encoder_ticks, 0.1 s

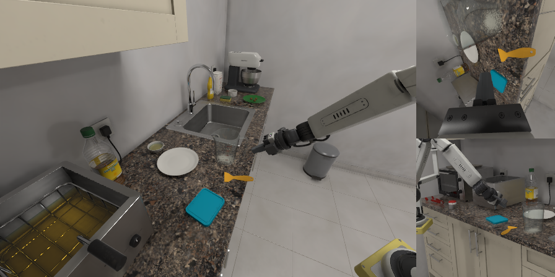R joints 0 19 124 94 32 -38, 571 101 160, 54 53 -65, -47 -46 -76, 0. Camera 192 448 554, 76 -30 -58, -37 -93 0
2047,2261,3462,3123,2412,1619,0

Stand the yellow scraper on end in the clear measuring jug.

2040,2258,3463,3125,2397,1631,0
